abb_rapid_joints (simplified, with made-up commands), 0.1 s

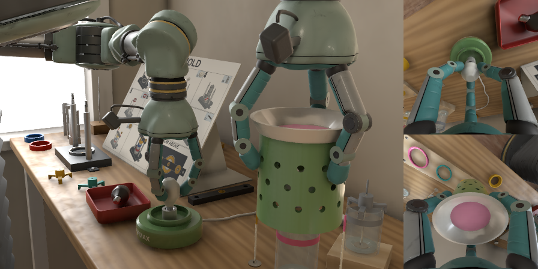R joints 108 52 -92 78 -129 130 57, 538 -389 230, 0 0 -100, -23 97 0, 80, tips 0 -47 147, 38 25 147, -44 27 146. L joints 86 2 -83 83 -135 117 151, 484 -75 87, 0 -1 -100, -34 94 -1, 30, tips 0 22 148, 20 -12 148, -20 -12 148. Torso joints 281. Base. Camera 302 -778 368, 31 92 -25, 95 -32 1
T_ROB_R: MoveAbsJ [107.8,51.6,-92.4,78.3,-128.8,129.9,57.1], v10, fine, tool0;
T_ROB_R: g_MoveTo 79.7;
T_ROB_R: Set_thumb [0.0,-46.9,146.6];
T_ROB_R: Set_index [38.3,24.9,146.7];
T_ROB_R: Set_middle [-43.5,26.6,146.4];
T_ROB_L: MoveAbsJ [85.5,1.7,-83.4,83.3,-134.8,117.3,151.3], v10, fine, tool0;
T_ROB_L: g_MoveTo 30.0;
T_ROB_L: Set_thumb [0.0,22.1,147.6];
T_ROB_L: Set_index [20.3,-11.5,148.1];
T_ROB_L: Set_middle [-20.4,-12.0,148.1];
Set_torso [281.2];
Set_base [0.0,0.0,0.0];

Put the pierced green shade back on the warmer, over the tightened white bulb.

T_ROB_R: MoveAbsJ [107.9,51.6,-92.4,78.3,-128.8,130.0,57.1], v10, fine, tool0;
T_ROB_R: g_MoveTo 64.6;
T_ROB_R: Set_thumb [-1.0,-30.9,143.6];
T_ROB_R: Set_index [5.5,14.6,136.7];
T_ROB_R: Set_middle [-6.7,11.3,135.4];
T_ROB_L: MoveAbsJ [85.5,1.8,-83.4,83.4,-134.8,117.3,151.3], v10, fine, tool0;
T_ROB_L: g_MoveTo 15.0;
T_ROB_L: Set_thumb [0.0,17.1,143.6];
T_ROB_L: Set_index [11.3,-6.5,142.1];
T_ROB_L: Set_middle [-11.4,-7.0,142.0];
Set_base [0.2,0.0,0.0];
